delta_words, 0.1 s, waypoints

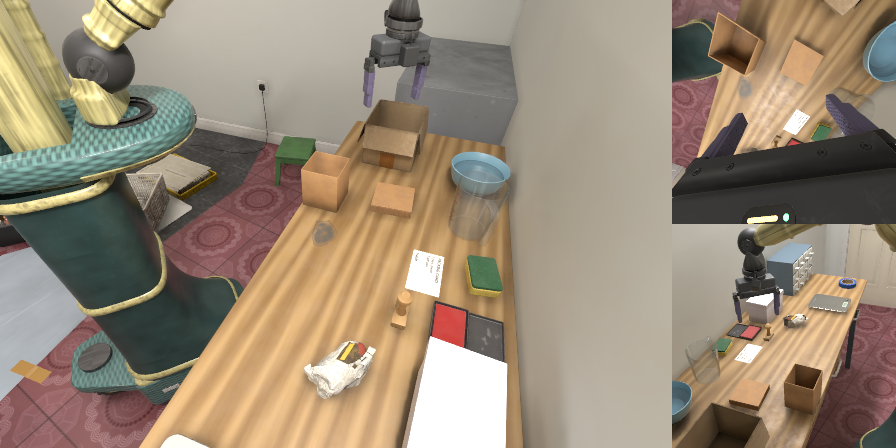R 131 289 726, -1 100 3, 92 0 40, 110. Camera 619, 2 68 73, 100 -3 0

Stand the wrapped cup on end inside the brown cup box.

R left 30 down 42 near 89 tipaway 7 cw 14 tipleft 2
